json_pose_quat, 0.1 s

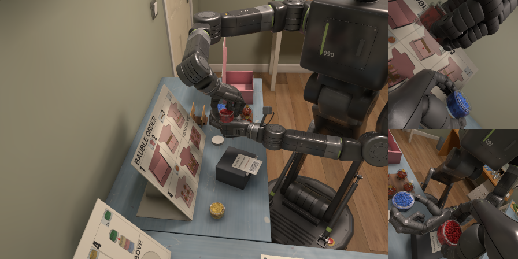R 440 -179 268, 1 1 -100, -92 39 0, 44, tips 15 17 124, 23 77 125, 5 75 125, -10 43 56, -22 42 51. L 364 -276 189, -38 -93 -1, -93 38 0, 46, tips 15 -14 124, 23 -74 126, 6 -74 125, -10 -38 58, -22 -42 51. Base. Camera 999 294 829, -50 -58 -64, -71 70 -7
{"right": {"position": [0.440, -0.179, 0.268], "rotation": [0.005, -0.552, 0.834, 0.003], "gripper": 0.044, "thumb": [0.015, 0.017, 0.124], "index": [0.023, 0.077, 0.125], "middle": [0.005, 0.075, 0.125], "ring": [-0.010, 0.043, 0.056], "little": [-0.022, 0.042, 0.051]}, "left": {"position": [0.364, -0.276, 0.189], "rotation": [0.585, 0.395, -0.590, 0.393], "gripper": 0.046, "thumb": [0.015, -0.014, 0.124], "index": [0.023, -0.074, 0.126], "middle": [0.006, -0.074, 0.125], "ring": [-0.010, -0.038, 0.058], "little": [-0.022, -0.042, 0.051]}, "base": [0.000, 0.000, 0.000]}

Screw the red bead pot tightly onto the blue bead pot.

{"right": {"position": [0.405, -0.209, 0.273], "rotation": [0.001, -0.698, 0.716, -0.004], "gripper": 0.029, "thumb": [0.017, 0.049, 0.115], "index": [0.022, 0.059, 0.122], "middle": [0.005, 0.059, 0.120], "little": [-0.021, 0.041, 0.052]}, "left": {"position": [0.364, -0.275, 0.189], "gripper": 0.031, "thumb": [0.017, -0.042, 0.118], "index": [0.022, -0.060, 0.123], "middle": [0.006, -0.060, 0.121], "little": [-0.021, -0.041, 0.051]}}
